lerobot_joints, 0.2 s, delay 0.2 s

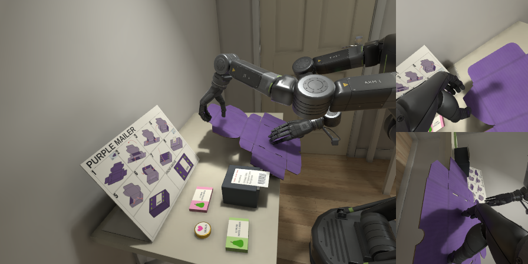R joints 82 13 -124 119 -10 -89 67, 433 15 839, 75 -23 -62, 51 80 31, 96, tips 15 -12 122, 20 98 126, 4 106 125, -12 107 122, -28 105 102. L joints 90 15 -63 48 58 -82 33, 682 138 1015, -17 -8 -98, -98 -5 18, 45, tips 15 -17 125, 21 -77 126, 4 -77 125, -12 -78 122, -28 -80 109. Torso joints 273. Base. Camera 409 942 1382, 37 -81 -45, -93 -34 -14
{"right_j1.pos": 82.0, "right_j2.pos": 13.2, "right_j3.pos": -124.3, "right_j4.pos": 118.5, "right_j5.pos": -10.4, "right_j6.pos": -88.9, "right_j7.pos": 67.4, "right_grip.pos": 100, "right_thumb_x.pos": 14.5, "right_thumb_y.pos": -11.7, "right_thumb_z.pos": 122.2, "right_index_x.pos": 20.3, "right_index_y.pos": 98.4, "right_index_z.pos": 126.5, "right_middle_x.pos": 3.7, "right_middle_y.pos": 106.1, "right_middle_z.pos": 124.9, "right_ring_x.pos": -12.4, "right_ring_y.pos": 107.1, "right_ring_z.pos": 121.7, "right_little_x.pos": -28.2, "right_little_y.pos": 104.5, "right_little_z.pos": 102.1, "left_j1.pos": 90.0, "left_j2.pos": 14.7, "left_j3.pos": -62.9, "left_j4.pos": 47.8, "left_j5.pos": 58.2, "left_j6.pos": -82.1, "left_j7.pos": 32.8, "left_grip.pos": 47, "left_thumb_x.pos": 14.8, "left_thumb_y.pos": -17.0, "left_thumb_z.pos": 124.6, "left_index_x.pos": 21.1, "left_index_y.pos": -76.5, "left_index_z.pos": 125.8, "left_middle_x.pos": 4.2, "left_middle_y.pos": -76.7, "left_middle_z.pos": 125.3, "left_ring_x.pos": -12.3, "left_ring_y.pos": -77.6, "left_ring_z.pos": 121.6, "left_little_x.pos": -27.5, "left_little_y.pos": -79.6, "left_little_z.pos": 109.3, "t1.pos": 273.2, "forward.pos": 0.0, "left.pos": 0.0, "turn_left.pos": 0.0}

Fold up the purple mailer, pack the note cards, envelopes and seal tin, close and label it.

{"right_j1.pos": 81.7, "right_j2.pos": 13.3, "right_j3.pos": -124.6, "right_j4.pos": 118.0, "right_j5.pos": -11.0, "right_j6.pos": -88.3, "right_j7.pos": 67.9, "right_grip.pos": 100, "right_thumb_x.pos": 21.0, "right_thumb_y.pos": -8.6, "right_thumb_z.pos": 123.1, "right_index_x.pos": 22.4, "right_index_y.pos": 108.1, "right_index_z.pos": 123.1, "right_middle_x.pos": 3.7, "right_middle_y.pos": 105.9, "right_middle_z.pos": 125.1, "right_ring_x.pos": -12.3, "right_ring_y.pos": 106.4, "right_ring_z.pos": 121.8, "right_little_x.pos": -28.2, "right_little_y.pos": 104.2, "right_little_z.pos": 102.3, "left_j1.pos": 90.1, "left_j2.pos": 14.7, "left_j3.pos": -62.9, "left_j4.pos": 47.5, "left_j5.pos": 58.2, "left_j6.pos": -82.1, "left_j7.pos": 32.7, "left_grip.pos": 47, "left_thumb_x.pos": 14.8, "left_thumb_y.pos": -16.9, "left_thumb_z.pos": 124.9, "left_index_x.pos": 21.1, "left_index_y.pos": -76.5, "left_index_z.pos": 125.9, "left_middle_x.pos": 4.2, "left_middle_y.pos": -76.4, "left_middle_z.pos": 125.4, "left_ring_x.pos": -12.3, "left_ring_y.pos": -77.5, "left_ring_z.pos": 121.6, "left_little_x.pos": -27.5, "left_little_y.pos": -79.5, "left_little_z.pos": 109.3, "t1.pos": 273.0, "forward.pos": 0.0, "left.pos": 0.0, "turn_left.pos": 0.0}
